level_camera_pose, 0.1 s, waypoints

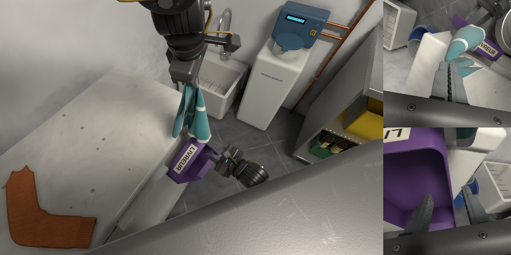R 85 687 334, -53 47 70, 52 -47 71, 44. L 8 337 356, 13 96 26, -30 29 -91, 2. Base. Camera 1492, 0 84 54, 100 0 0
R521672334447547570552453571044 L502584339513596526470529409002 B500500500

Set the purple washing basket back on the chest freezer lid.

R522675336447548570555457572044 L502584339513596526470529409000
